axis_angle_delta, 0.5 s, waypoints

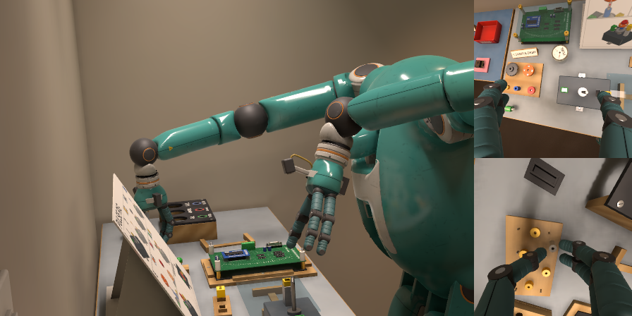R 616 -250 41, -4 -7 -100, -89 -45 7, 17, tips 0 -18 145, 12 17 146, -12 17 146. L 382 422 201, 43 23 -87, 6 -97 -23, 126, tips 0 75 145, 12 -74 147, -12 -74 147. Base. Camera 673 1689 600, -14 -97 -18, -99 16 -7

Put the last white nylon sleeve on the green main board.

right position: 0.0 0.0 -0.6; rotation: -0.59 -0.73 0.35 0.1; gripper: 1.1; thumb: 0.0 0.3 0.0; index: 0.0 -0.4 0.0; middle: 0.0 -0.5 0.0
left position: 0.0 0.0 0.0
base: 0.0 0.0 0.0
